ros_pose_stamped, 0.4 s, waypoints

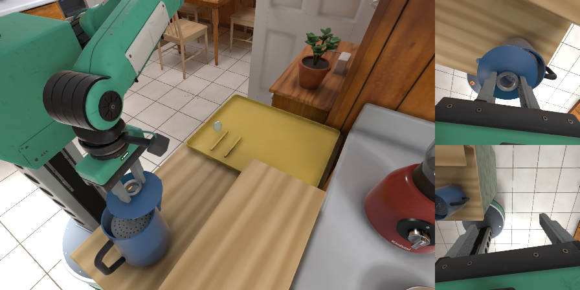R 449 -412 1204, 0 0 -100, 0 -100 0, 110. L 470 -101 1069, 1 -1 -100, 0 -100 1, 38. Base. Camera 731 -257 1459, -28 61 -74, 92 40 -2
right_pose: {position: {x: 0.4485, y: -0.4119, z: 1.2045}, orientation: {x: -1.000, y: 0.000, z: 0.001, w: 0.001}}
right_gripper: {position: 0.1100}
left_pose: {position: {x: 0.4697, y: -0.1014, z: 1.0688}, orientation: {x: 1.000, y: -0.001, z: 0.003, w: 0.003}}
left_gripper: {position: 0.0377}
base: {forward: 0.0000, left: 0.0000, turn_left: 0.000}

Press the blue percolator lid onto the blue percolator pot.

right_pose: {position: {x: 0.4486, y: -0.4119, z: 1.2045}, orientation: {x: -1.000, y: 0.000, z: 0.002, w: 0.000}}
left_pose: {position: {x: 0.4654, y: -0.1342, z: 1.0463}, orientation: {x: 1.000, y: -0.001, z: 0.003, w: 0.003}}
left_gripper: {position: 0.0003}
